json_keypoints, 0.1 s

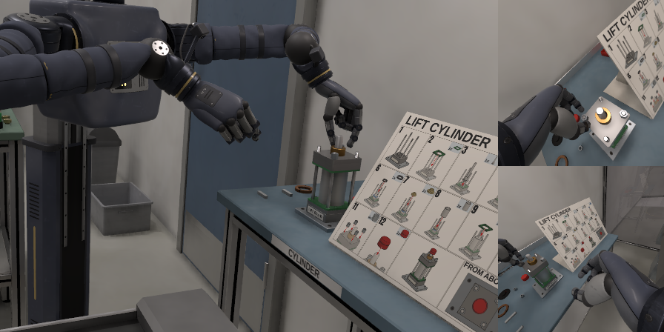R 494 -63 205, 12 70 -71, 99 -17 0, 11, tips 15 28 124, 15 65 125, 6 43 74, -10 40 66, -21 39 59. L 582 191 174, 12 -18 -98, -82 -57 0, 10, tips 16 -30 125, 15 -65 126, 7 -44 68, -10 -41 62, -22 -40 55. Base. Camera 1055 -956 427, -51 82 -26, 84 54 9
{"right": {"points": [480.1, -147.1, 290.2, 478.8, -60.7, 205.4, 509.7, -66.0, 205.5], "thumb": [14.7, 27.9, 124.4], "index": [15.0, 65.4, 125.0], "middle": [6.3, 43.1, 73.8], "ring": [-9.6, 40.1, 65.7], "little": [-21.0, 39.2, 59.5]}, "left": {"points": [567.4, 212.5, 290.7, 569.7, 182.6, 173.6, 594.3, 199.8, 173.5], "thumb": [15.6, -29.6, 124.6], "index": [14.8, -65.5, 126.0], "middle": [6.6, -43.8, 67.8], "ring": [-9.6, -40.6, 61.6], "little": [-22.0, -39.9, 54.9]}, "base": [0.0, 0.0, 0.000]}

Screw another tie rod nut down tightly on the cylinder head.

{"right": {"points": [480.1, -147.5, 290.2, 478.7, -61.1, 205.5, 509.8, -66.3, 205.5], "thumb": [14.8, 27.8, 124.4], "index": [14.9, 65.0, 125.0], "middle": [6.6, 43.4, 73.5], "little": [-21.6, 39.3, 59.5]}, "left": {"points": [561.7, 203.5, 287.8, 575.5, 177.7, 170.5, 590.4, 204.0, 170.3], "thumb": [15.7, -30.2, 124.6], "index": [14.6, -64.5, 126.1], "middle": [6.6, -43.6, 72.3], "ring": [-9.6, -40.6, 63.5], "little": [-20.9, -38.7, 58.9]}, "base": [-0.1, 0.0, 0.000]}
